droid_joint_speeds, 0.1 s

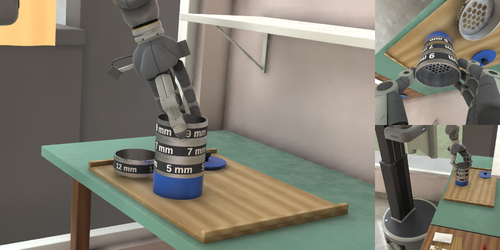R joints -25 40 -4 135 51 -21 -89, 495 91 161, 38 -13 -92, 34 94 0, 97, tips 0 -60 176, 30 54 178, 0 60 178, -30 55 178. Torso joints 947. Camera 96 -1085 427, 32 92 -22, 95 -32 7

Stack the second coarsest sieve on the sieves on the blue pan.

[0.00, 0.00, 0.00, 0.00, 0.00, 0.00, 0.00, 0.32, 0.000, -0.017, -0.001, 0.000, 0.023, 0.000, 0.000, 0.016, -0.001, 0.000, 0.014, 0.000, 0.000]
